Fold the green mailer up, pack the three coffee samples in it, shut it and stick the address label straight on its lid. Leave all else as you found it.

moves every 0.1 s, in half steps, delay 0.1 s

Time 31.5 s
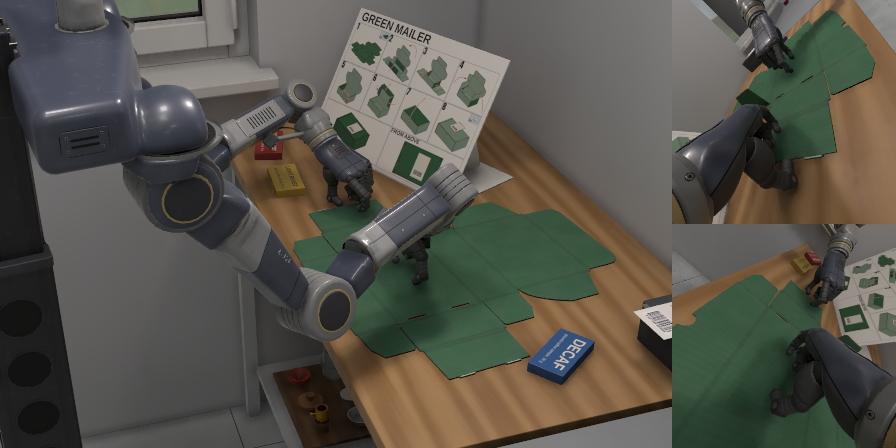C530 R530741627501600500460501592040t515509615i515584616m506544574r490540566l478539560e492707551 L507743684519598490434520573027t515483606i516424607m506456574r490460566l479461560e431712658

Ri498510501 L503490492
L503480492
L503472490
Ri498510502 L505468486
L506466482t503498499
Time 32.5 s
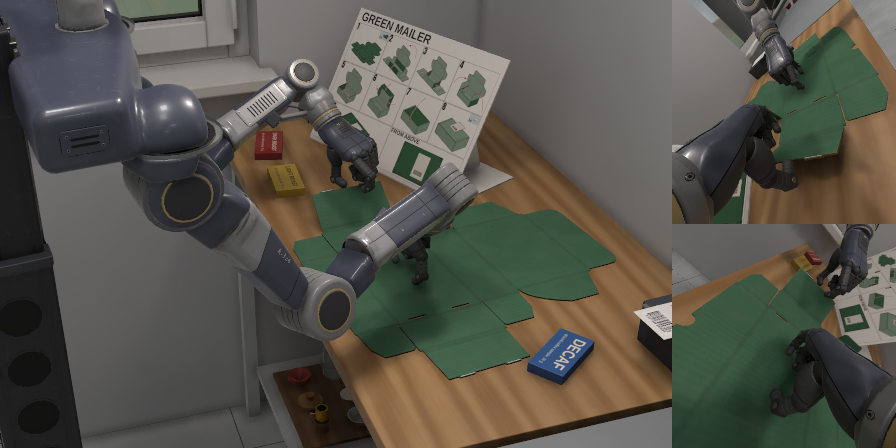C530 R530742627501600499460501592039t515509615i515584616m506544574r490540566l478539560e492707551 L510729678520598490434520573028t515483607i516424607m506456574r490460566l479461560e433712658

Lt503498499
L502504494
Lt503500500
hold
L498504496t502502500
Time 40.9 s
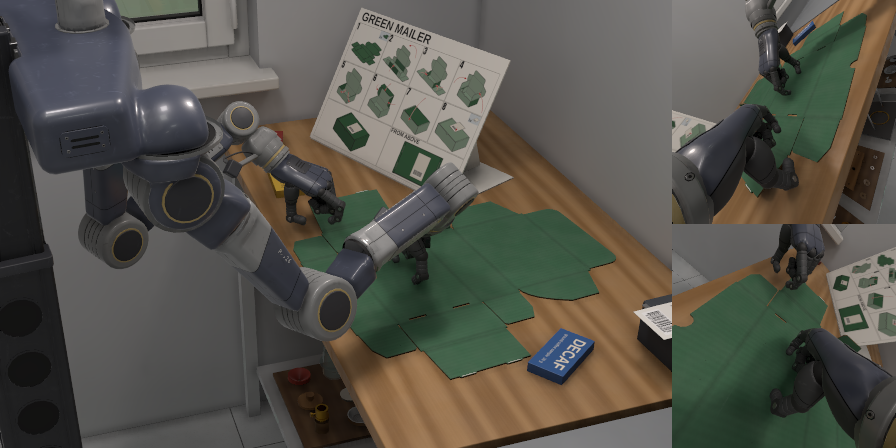C530 R530742627501600500460501592040t515509615i515584616m506544574r490540566l478539560e492707551 L492739659522597499409521537027t516483607i516424607m506456574r490460566l479461560e405723625

L502532494
L503520492
L504508488
L506508485
Ri501501502 L506508485
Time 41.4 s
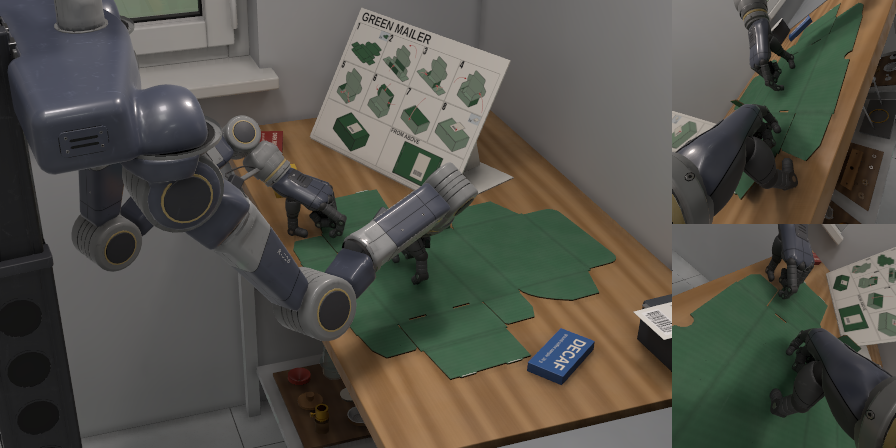C530 R530741627502600500461501592040t515509615i515584616m506544574r490540566l478539560e492706551 L493743657522597499409521537027t515482606i516424607m506456574r490460566l479461560e404722624

L504506488
L503504492
L503498492t504500500
Ri500502502 L503490492
L503480490
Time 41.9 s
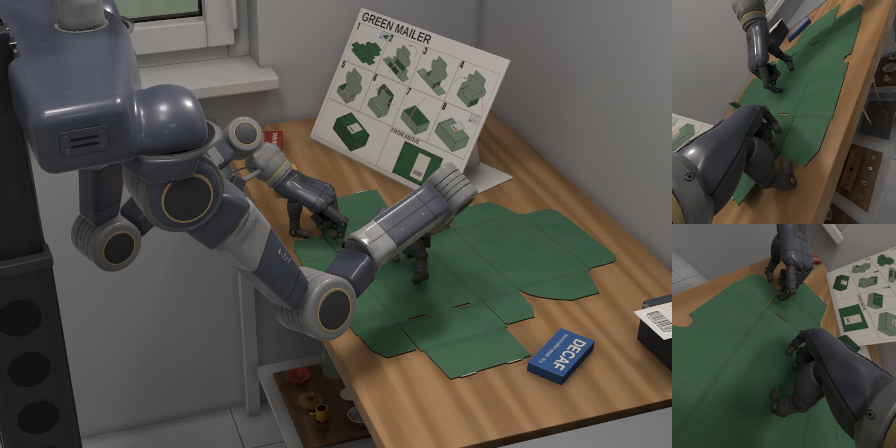C530 R530741627501600500461501592039t515509615i515584616m506544574r490540566l478539560e492707551 L493743656522598499409521537028t514483607i516424607m506456574r490460566l479461560e403722624

L503472490500500500500t504499499
L505466486t504499499
Ri500503502 L507466483
L504476491t500500499
Lt498500500
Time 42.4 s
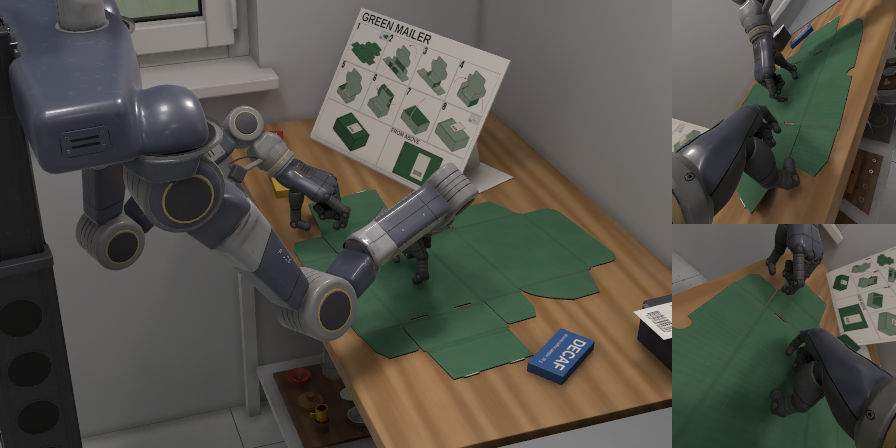C530 R530741627501600500461501592040t515509615i515584616m506544574r490540566l478539560e492706551 L495736653522598499409521537027t518483606i516424607m506456574r490460566l479461560e405723626

hold
hold
Ri500503502
L499504502
R496518495497500500500 L491520516
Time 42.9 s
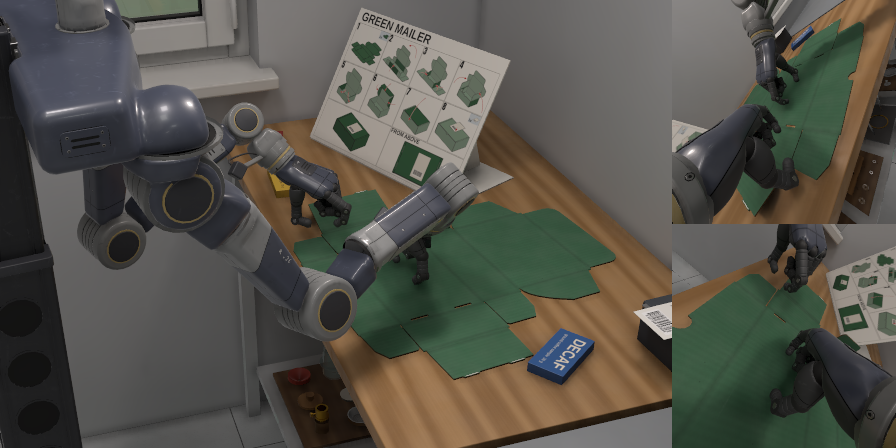C530 R530741627501600500461501592040t515509615i515584616m506544574r490540566l478539560e492707551 L495735653522598499409521537027t516483606i516424607m506456574r490460566l479461560e405723626

R496520495499500502500 L483538530500498500500
L488544521
L497538505
Rt501500501 L501522498
Ri500503501
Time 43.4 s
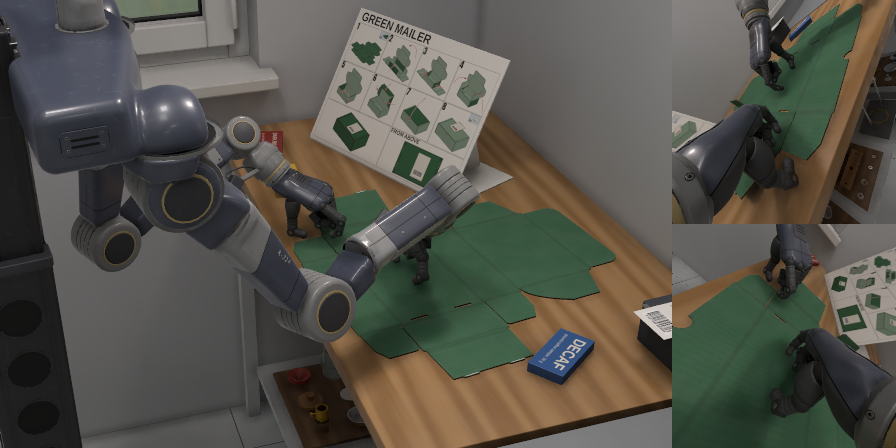C530 R530742627501600501461499592039t514509615i515584617m506544574r490540566l478539560e492707551 L492743657522597499409521536027t516482606i516424607m506456574r490460566l479461560e403722624

hold
L501508498
L502508497
L504508491t501501501
L506506485t501501501
Rt502499501 L507506487
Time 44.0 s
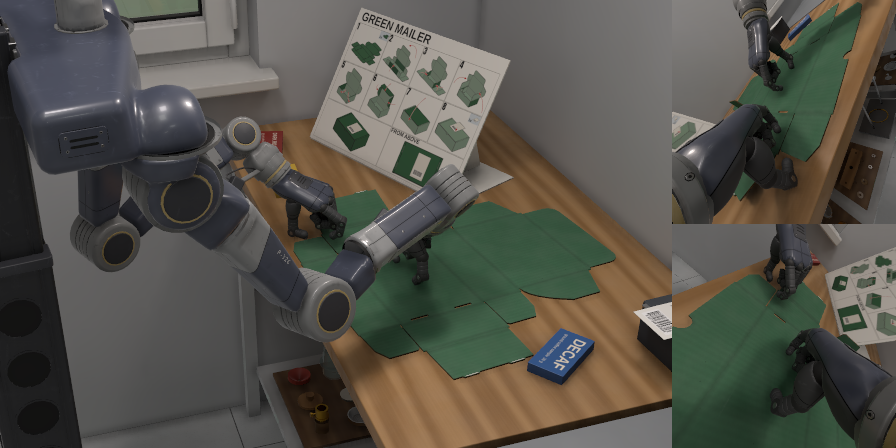C530 R530742627501600501461500592039t514510615i515585616m506544574r490540566l478539560e492707551 L493743656522598500409520536027t515482606i516424607m506456574r490460566l479461560e403722624

L503504492t502502500
Ri500502501 L502500494
L502494494t503501500
L502488494t504500500
L500482493
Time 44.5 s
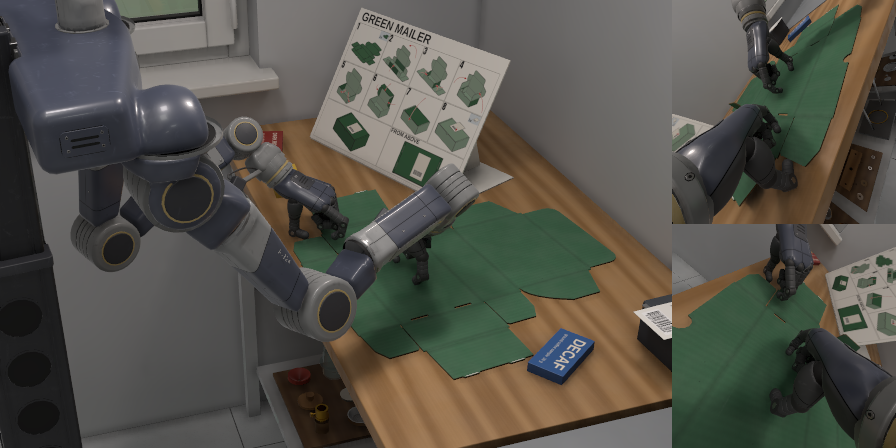C530 R530742627501600500461500592040t515509615i515584616m506544574r490540566l478539560e492707551 L493743655522598500409520536029t514484607i516424607m506456574r490460566l479461560e403722624

L501478491
L503478490t504499499
L501486491t504499499
Ri499503501 Lt504498499
hold
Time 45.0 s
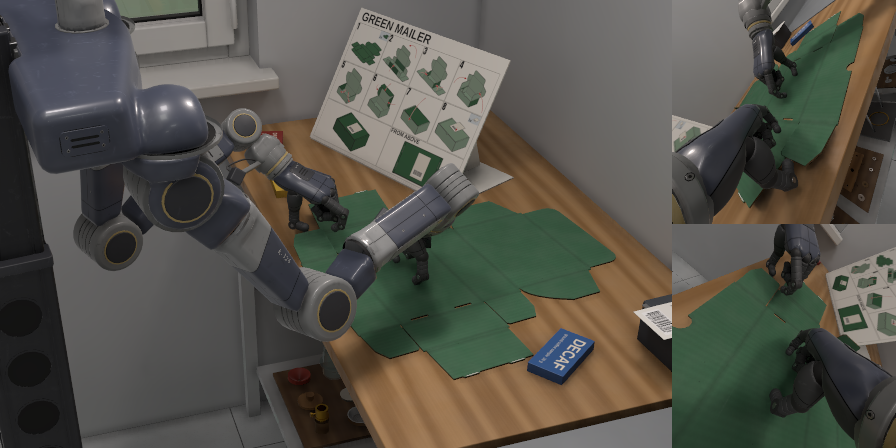C530 R530742627501600500461500592040t515509615i515584616m506544574r490540566l478539560e492707551 L493738655522598500409521536028t515483607i516424607m506456574r490460566l479461560e404722625

Lt505499499
Rt502500501 L504496491
L507480483t505499499
L511464471
Ri500504501 L515458462
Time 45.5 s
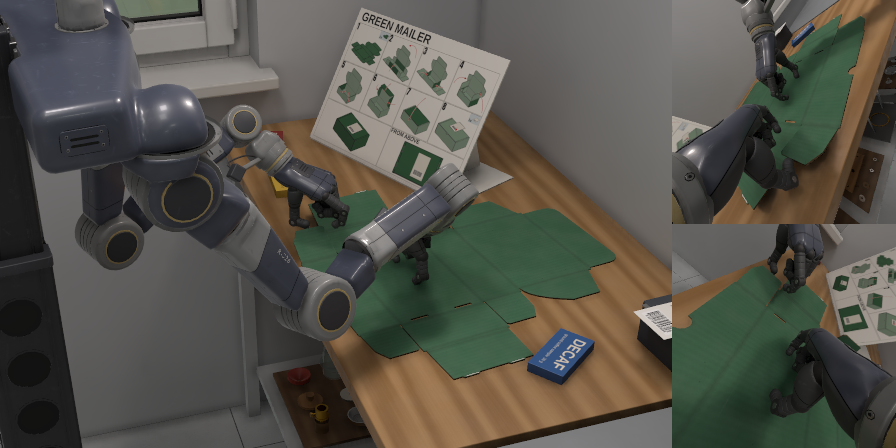C530 R530742627501600500460501592040t515509616i515584616m506544574r490540566l478539560e492707551 L494735654522598500409521536028t516483607i516424607m506456574r490460566l479461560e404723626

L514466466t502499499
L499490502500498497500t497501500
L483520534496500495500
L479542544494500488500
L483552534492502480500t499501500
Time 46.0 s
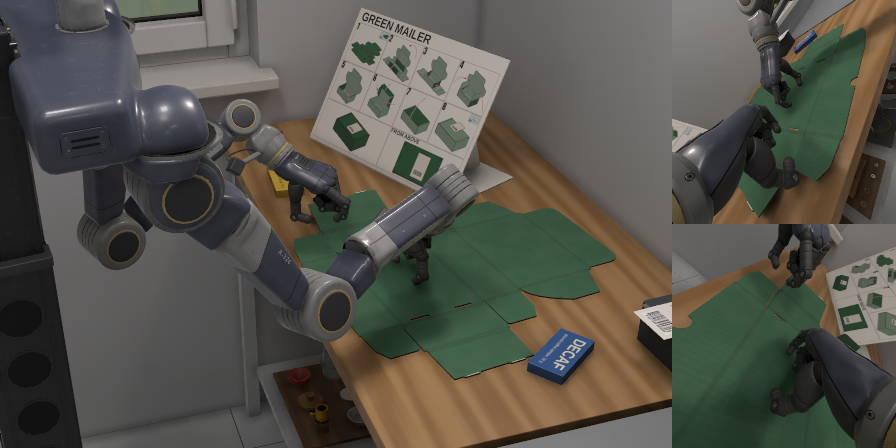C530 R530742627501600500461500592039t515510615i515585616m506544574r490540566l478539560e492707551 L494733654525597498410524536027t517482606i516424607m506456574r490460566l479461560e405723626

L492544511494502478500
L503526490494500481500t499500500
L510504475
L515484469500500500500
Ri499503502 L519466457497500505500
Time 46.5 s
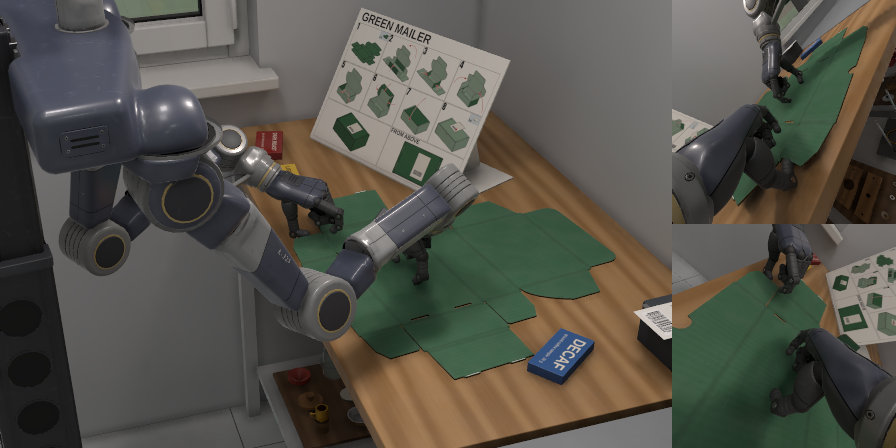C530 R530742627501600500461501592040t515509615i515584616m506544574r490540566l478539560e492707551 L494740654539592493414538535028t514483607i516424607m506456574r490460566l479461560e399722619

L523456450491498509500t504499500
L527462448486492509500
Rt504502500 L529474449479486509500t505498499
Ri501507501 L528488454471482506500t505497499
Rt504502500i501508501 L523494465470478503500t504498499
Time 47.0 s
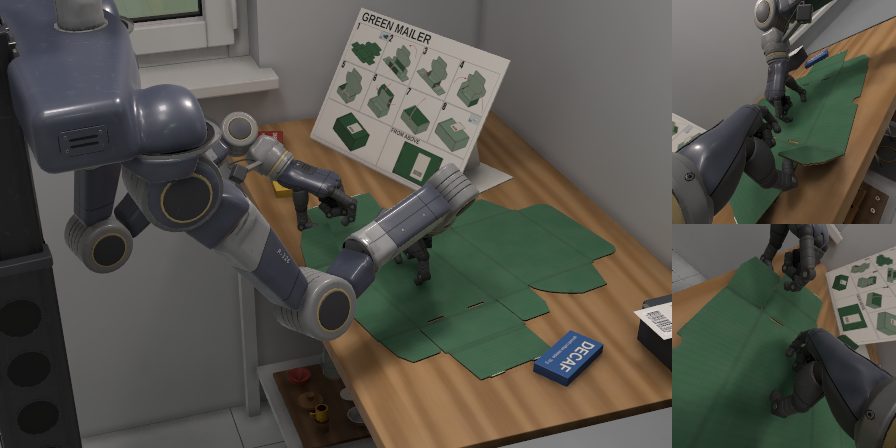C530 R531741627502600500461500592039t514508616i514582616m506544574r490540566l478539560e492706551 L499731643532593484409535524028t516483607i516424607m506456574r490460566l479461560e401722623

Rt504502500 L513496475471476499500
Ri500507501 L510498480471476496500
Rt504501500 L511504478471478496500
L512510477471478499500t500501500e482494477
Ri500507501 L513520475473478500500
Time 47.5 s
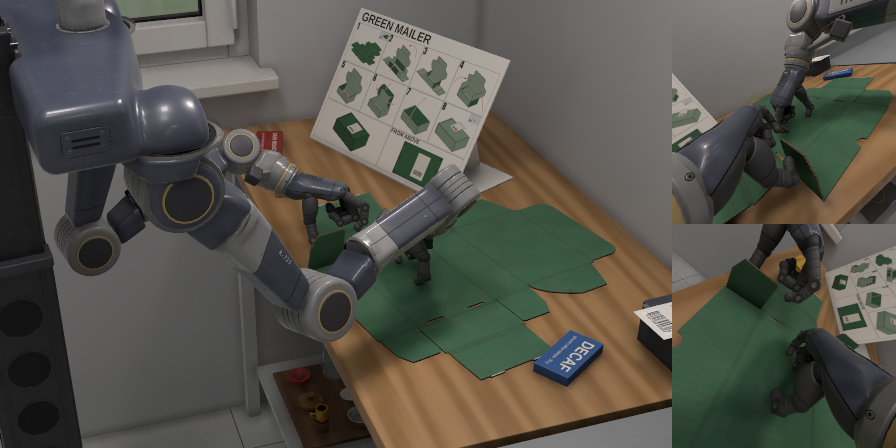C530 R531742627502600500461500592039t515509615i515583616m506544574r490540566l478539560e492707551 L504731634539585464408538490026t518481606i516424607m506456574r490460566l479461560e395721618

R491518499i500508502 L513528475474478499500
Rt504501501 L513538472481484499500t499501500
L510542475490490500500
L505528486t499501500
Ri501509501 L501510496498498499500t499502500
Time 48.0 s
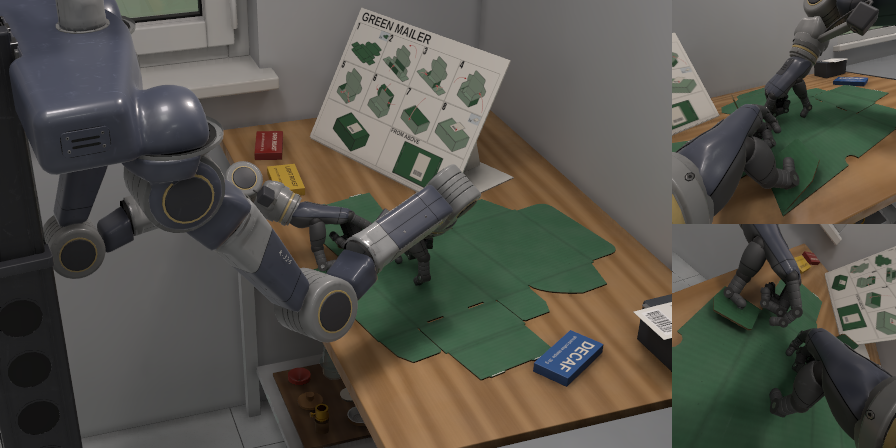C530 R531742627501600501461500592039t515509615i515583616m506544574r490540566l478539560e492706551 L507739628544579458410535473027t517482606i516424607m506456574r490460566l479461560e391720615

hold
Lt499501500
Ri500508501 L500504497
L504504491500494500500
L511504481500490500500
L515504476500488500500t500501500
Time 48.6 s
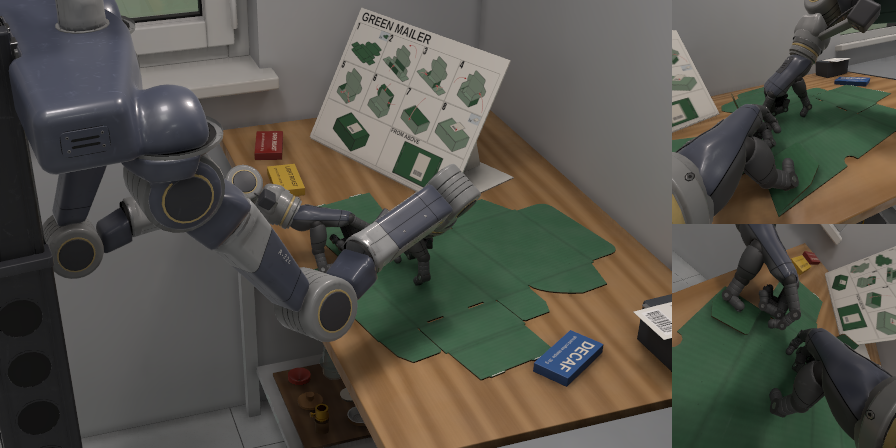C530 R531742627502600500461500592040t515509615i516585616m506544574r490540566l478539560e492706551 L508739627545579459411535470028t515483606i516424607m506456574r490460566l479461560e390719615

R492518497t502503497i500499496 L515500476503488500500t500505504i499496504
R495514494t501506499i500495500 L508468489509500501500t499510509i499493509
R500506490t501515498i501484498m500500497r500500497l501500498 L501436506515514503500t499511510
R513484482499500502500t502522496i503476495 L498432516521528505500t498508507i500496505
R525464469t501518495i503478494m500500497r500500497l501501497 L501448516526538509500t500503503
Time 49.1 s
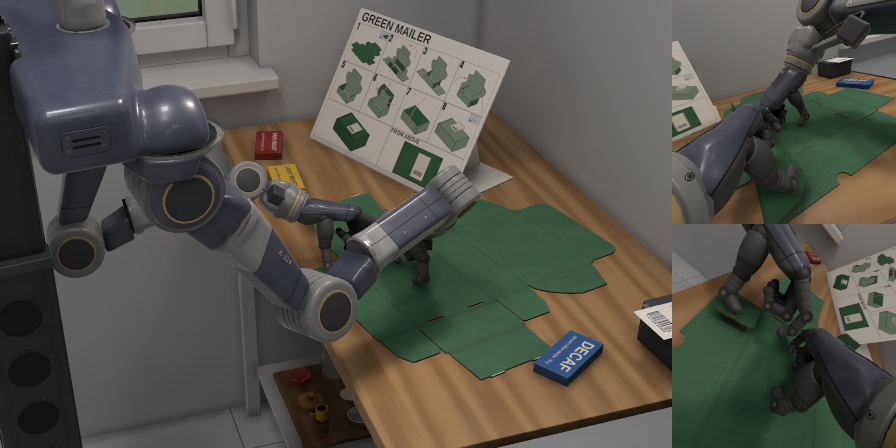C530 R531742625501600499460501592027t516519614i516577614m506544573r490540565l479539559e492706550 L510730625542584464409534475041t514493616i515417616m506456574r490460566l479461560e396721620

R532450466502498501500t500510496i501490496m500500497r500500497l501500497 L506458512527542510500t500498499
R532450466t500489497i499512498m500500502r500500502l500500502 L507462510527544510500t501496499
R534454466502502501500t500485498i498514498m500500502r500500502l500499502 L510466507527544510500t501497498
R542458466503508500500l500500503 L516472504525544510500
R550466465504518501500t499494498m500500502r500500501 L530486497523544509500
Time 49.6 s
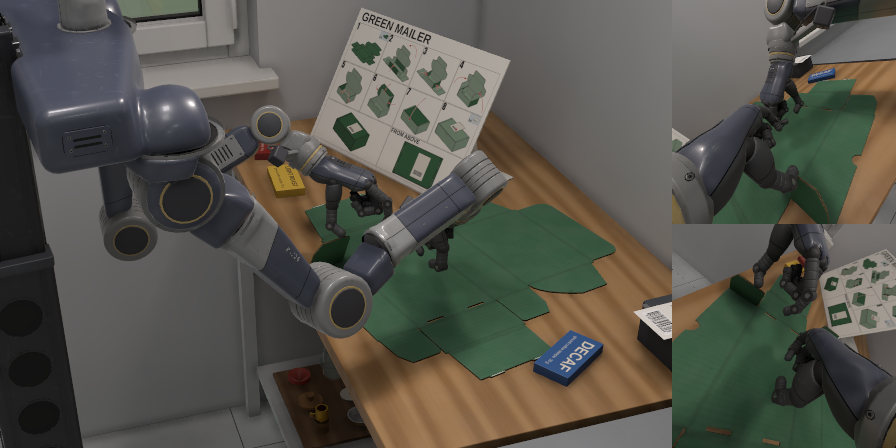C530 R539731617500600500460500592020t517523608i517572608m506543572r490540565l479539558e497703549 L512721629522594474405527517040t515491616i515416617m506456574r490460566l479461560e413722635

R558476463507528500500 L541496488521546508500
R564482462509532501500t500500499 L547502482520546507500
R566482463510534503500 L550504482519546504500
R566484463509536501500 L550506482519546504500
R566486463510534500500 L547508482518544506500
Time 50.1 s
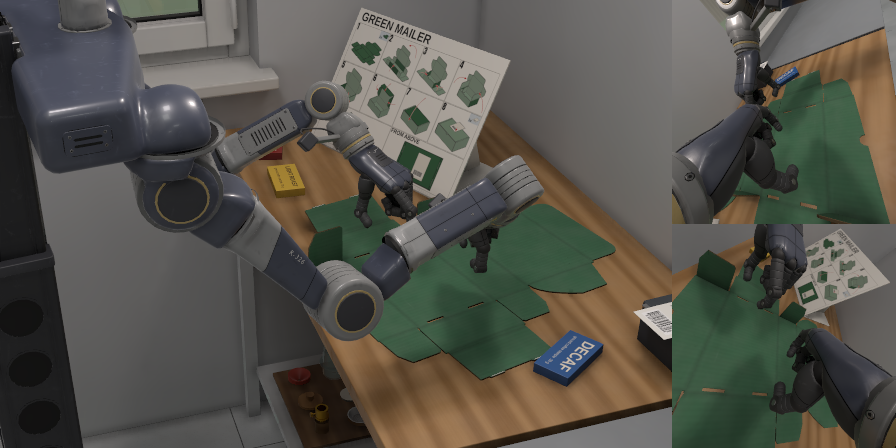C530 R556724608499600508484492598027t516518606i516576607m506543574r490540566l479539559e501701544 L523720626506599488421513560040t515491615i515416617m506456574r490460566l479461560e435713652

R567498465510532497500 L543512481516538504500
R568514467509532494500 L536518484512532504500
R570534471509530491500 L528528485507524500500
R570552474509526491500 L518534486503514500500e517486500
R553568481506518492500 L510538490500508500500
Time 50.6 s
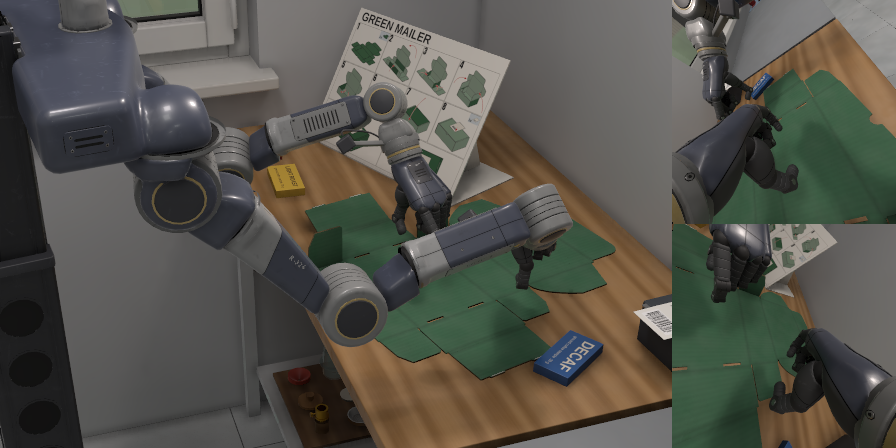C530 R576726599506599516515483597027t516518606i516576607m506543574r490540566l479539559e502700541 L534725622500600500446500584040t515491615i515416617m506456574r490460566l479461560e452702655

R531574488503512492500 L506536495
R507560490502506494500 L502524497500502497500
R487538491
R473518486 L496500499
R464504482
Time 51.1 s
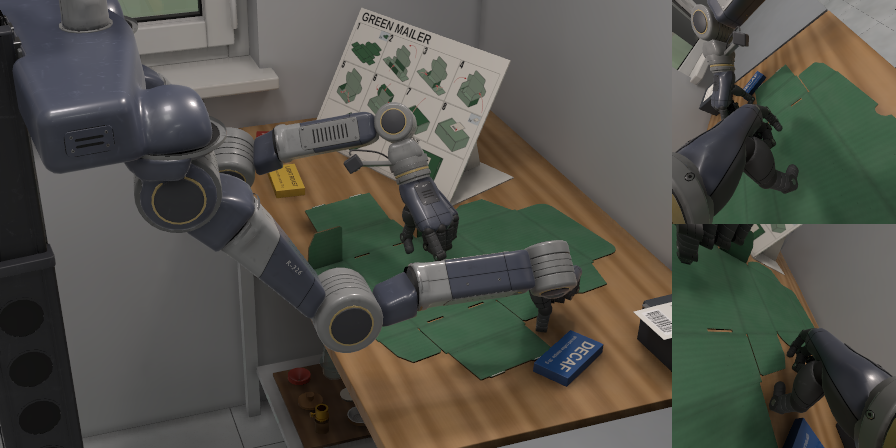C530 R583743595512598519524479595027t516518606i516576607m506543574r490540566l479539559e500702540 L536732620500600500450500587040t515491615i515416617m506456574r490460566l479461560e453702654

R461502479
R464500482
R486488492
R509476504t500499500
R522462514
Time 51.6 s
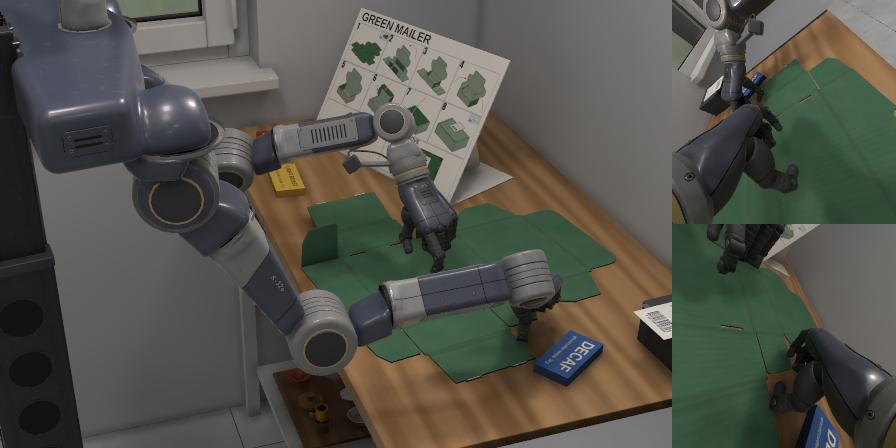C530 R576741591512597519524479595027t516518606i516576607m506543574r490540566l479539559e494707537 L536732620500600500450500586040t515491615i515416617m506456574r490460566l479461560e452702654

R523458516
R515472510
hold
hold
hold
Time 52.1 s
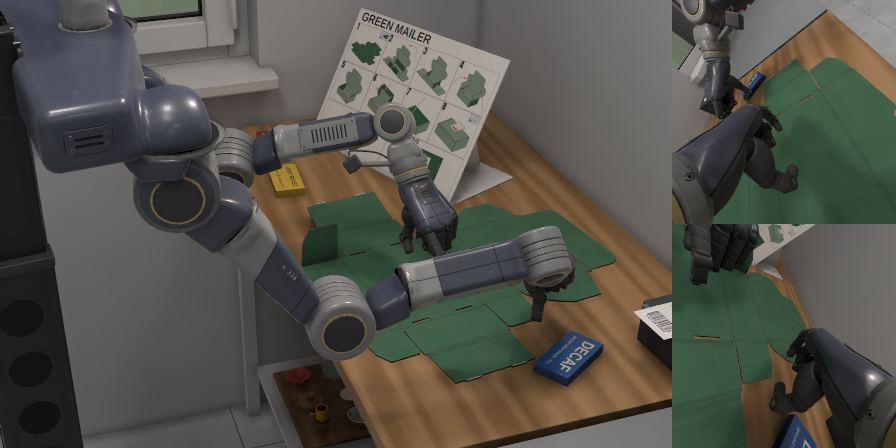C530 R581735593512598518524479595027t516517606i516576607m506543574r490540566l479539559e499704539 L536732620500600500450500586040t515491615i515416617m506456574r490460566l479461560e452702654

hold
hold
R497500500 L496498502
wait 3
R493514500500508500500 L484518498500508500500
R491528499500516500500 L473536500500516500500
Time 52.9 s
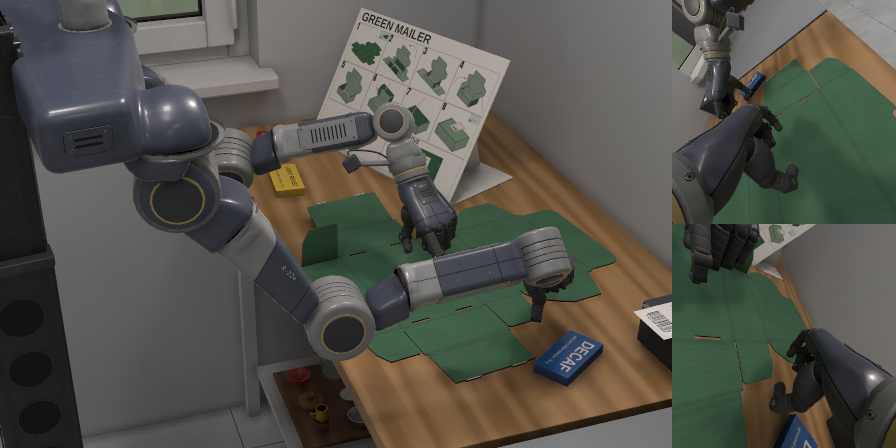C530 R581736593512597519524479595027t516517606i516576607m506543574r490540566l479539559e497705539 L535733621501600500450500587040t515491615i515416617m506456574r490460566l479461560e451703654

R493528500500514500500 L477540501500514500500
R494522501500508500500 L487536501500508500500
R496520502 L494534501
R498518503 L496530499
R499510502 L496524499
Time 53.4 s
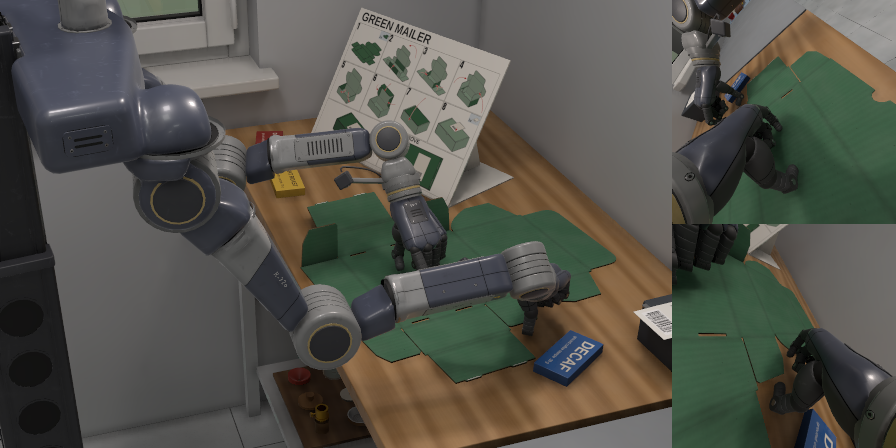C530 R579743594513598517533479592027t516517606i516576607m506543574r490540566l479539559e494708539 L532742621501600500458501591040t515491615i515416616m506456574r490460566l479461560e449705654

hold
Lt500499501
L497524500
R499504502
R498504506 Lt500499502
R496504509 Li499500501
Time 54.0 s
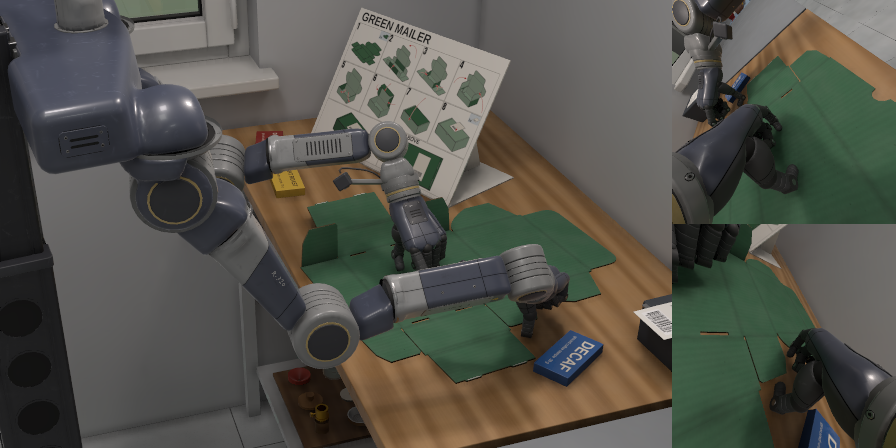C530 R579743594514598517533479592027t516518606i516576607m506543574r490540566l479539559e494707539 L532742621501600500458500591040t515491615i515416616m506456574r490460566l479461560e449705654

R493504513500500500500
R493504513t501499500 Lt499499502
R496504509
R498502506t502500500
R497496505
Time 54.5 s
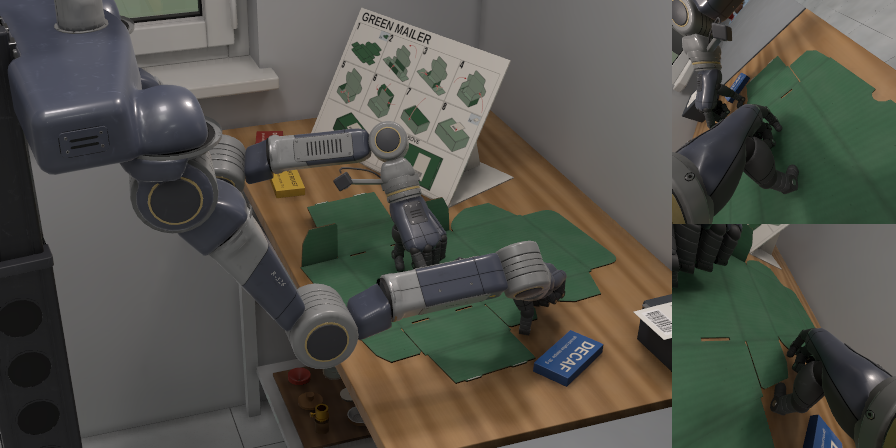C530 R578743596514598517533479592028t515517607i516576607m506543574r490540566l479539559e493708540 L532742620501600501458500591040t515492615i515416616m506456574r490460566l479461560e449705653

R497490505t503500500
R497482508 Lt499498502
R496476509t504501500 Li499498501
R495472511
R492470514 Lt499497501
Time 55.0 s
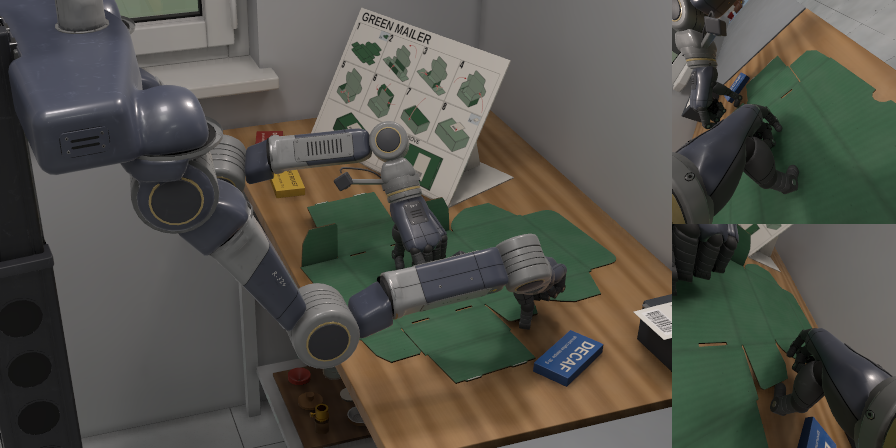C530 R578739596514598517533479592028t515516607i516576607m506543574r490540566l479539559e494707540 L532741620501600501458499591040t515492615i515417616m506456574r490460566l479461560e449705654

R490466520
R487466525t504502499 Li499497501
R485468531
R485474531 Lt499497501
R497494505t504501499
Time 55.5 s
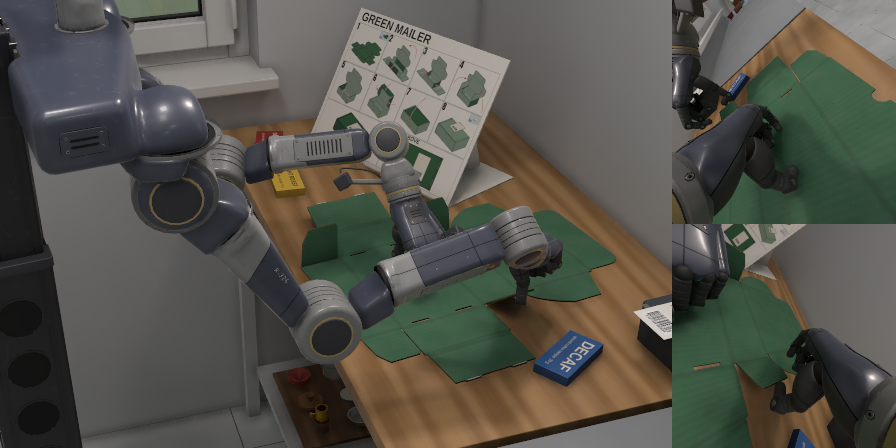C530 R576730601514598517533479592026t516518606i516576607m506543574r490540566l479539559e495706542 L532741620501600501458500591040t515491615i515416616m506456574r490460566l479461560e449705654

R510518475503500500500 Lt499497502
R518538461510500497500t502499500
R517548463516498494500t498499500
R510548475521498491500
R504540488524500490500t497499500
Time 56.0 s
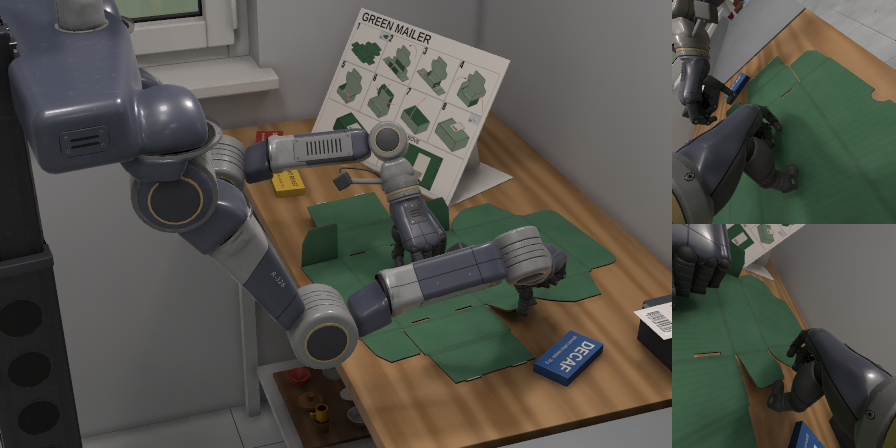C530 R579737595516595526531470590026t518518606i516576607m506543574r490540566l479539559e492709539 L532741621501600501458500591039t515491615i515416616m506456574r490460566l479461560e449705654

R501524496516500494500
hold
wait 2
Li500498501
R500500503
R493500517t499499500
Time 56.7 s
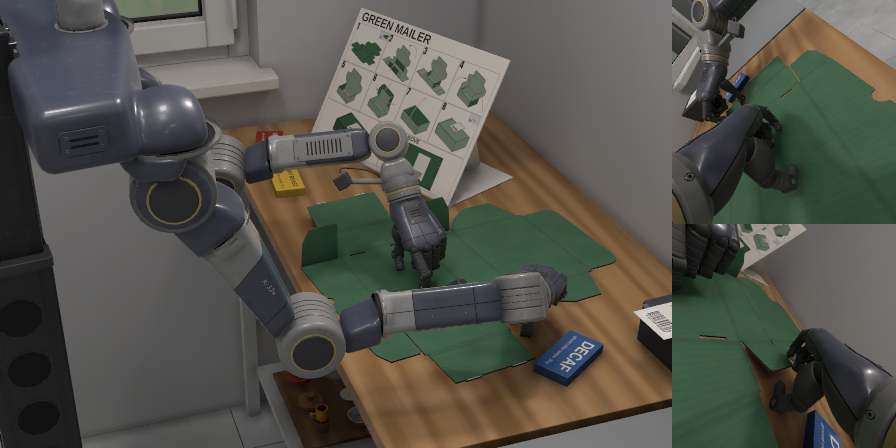C530 R579741594520592535529461587027t516518606i516576607m506543574r490540566l479539559e490710538 L532741621501600501458500591039t515491615i515416616m506456574r490460566l479461560e449705654

R485496531 Lt499497501
R486480534497500500500
R488464531495502504500
R486458537497504510500t501500500
R483462544501508516500
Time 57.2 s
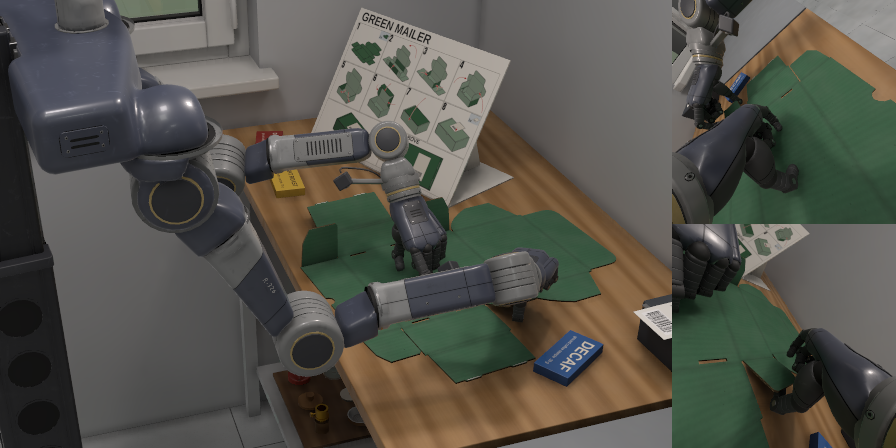C530 R576737601519593533530463588027t515517606i516576607m506543574r490540566l479539559e489711540 L532741621501600501458500591039t515491615i515416616m506456574r490460566l479461560e449705654

R485472541506512519500
R490482535511516523500 Li499498501
R493490527515520523500
R493496524518522520500
R494502523519520518500
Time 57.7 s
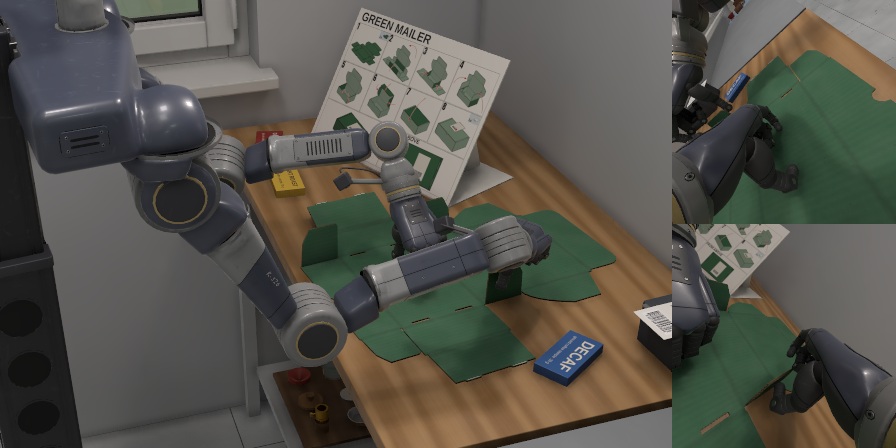C530 R572730611506592538548464580028t516517607i516576607m506543574r490540566l479539559e489710544 L532741621501600501458500591039t515491615i515416616m506456574r490460566l479461560e449705654

R494502523519520518500
R492508521518520520500t501501500
R493514524518520520500 Lt498497501
R490522527519522518500
R489530529517520517500
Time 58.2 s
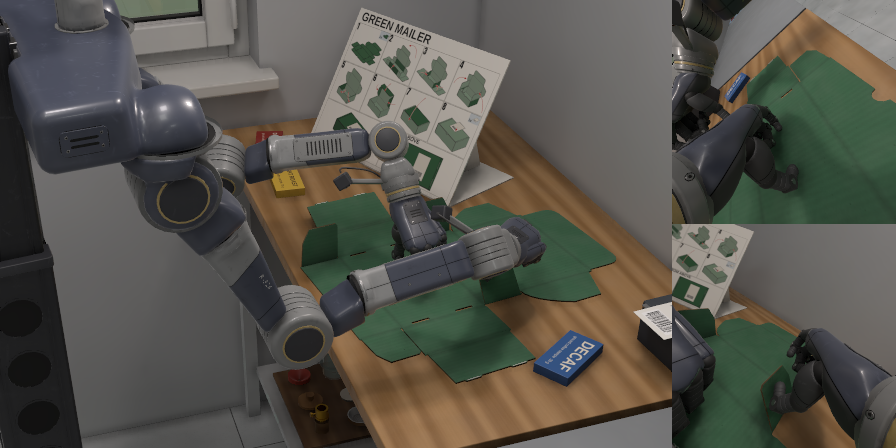C530 R569731619498584555571463560027t516518606i516576607m506543574r490540566l479539559e482713546 L532741621501600501458500591039t515491615i515416616m506456574r490460566l479461560e449705654

R489538526511514513500
R492534521505508506500
R499486504496498499500t500499500
R507436483486488492500
R512420467481480489500 Li499498502
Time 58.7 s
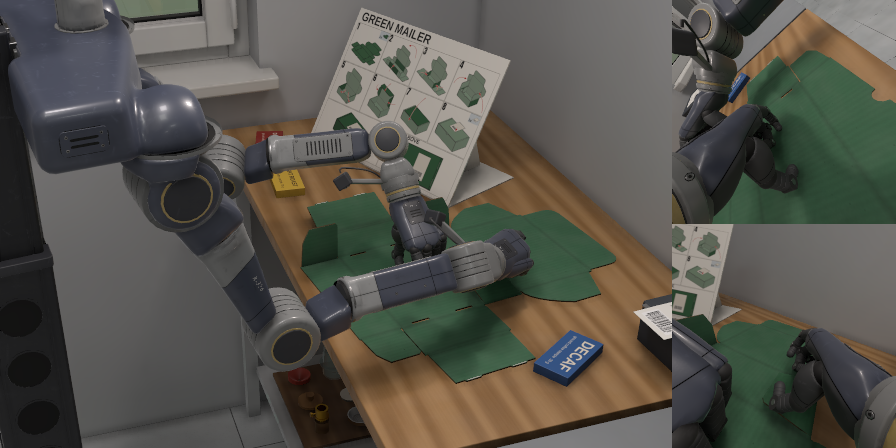C530 R567735624496580559578465552027t517518607i516576607m506543574r490540566l479539559e480714547 L532741621501600500458500591039t515491615i515415616m506456574r490460566l479461560e449705654

R509434460479476488500
R505456449479478485500
R497474439478478482500e517496473 Li499498501
R486486433478480482500
R475494433480480483500
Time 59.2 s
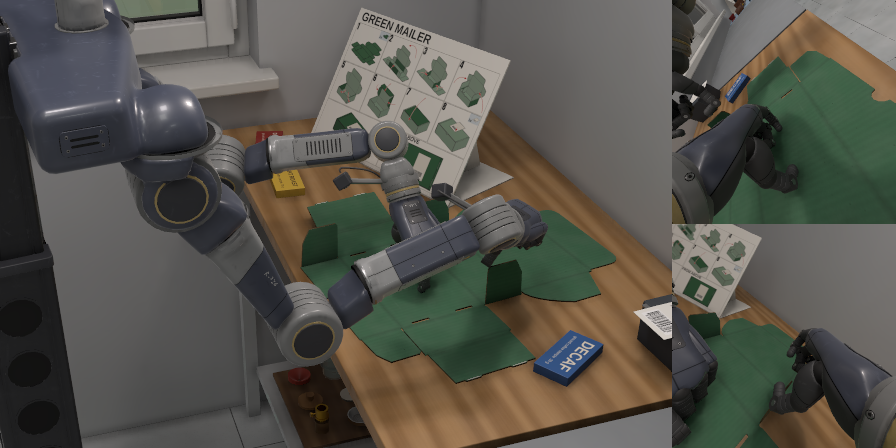C530 R568720611498591542560467573027t517517606i516576607m506543574r490540566l479539559e488711544 L532741621501600500458501591039t515491615i515416617m506456574r490460566l479461560e449705654

R457506430482482484500
R444514428483484486500
R435518429485484487500
R431520428484484488500 Lt499496501
R430524430484486488500
